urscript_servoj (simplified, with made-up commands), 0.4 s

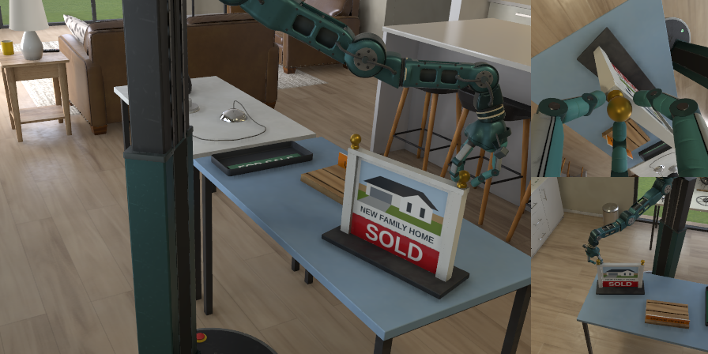R joints 0 58 33 -7 -68 -161, 653 -1 317, -27 8 -96, -92 28 28, 41, tips 0 -28 153, 25 14 152, -25 14 152. Torso joints 827. Base. Camera 399 -1375 890, -15 90 -41, 98 18 3
servoj([-0.0006, 1.0136, 0.5702, -0.1286, -1.1929, -2.8179])
rq_move(185)
set_thumb([0.000, -0.028, 0.153])
set_index([0.025, 0.014, 0.152])
set_middle([-0.025, 0.014, 0.152])
set_torso([0.827])
set_base([0.000, 0.000, 0.0000])

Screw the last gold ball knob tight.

servoj([0.0009, 1.0107, 0.5756, -0.1208, -1.1932, -2.8385])
rq_move(194)
set_thumb([0.000, -0.024, 0.153])
set_index([0.022, 0.013, 0.153])
set_middle([-0.023, 0.013, 0.153])
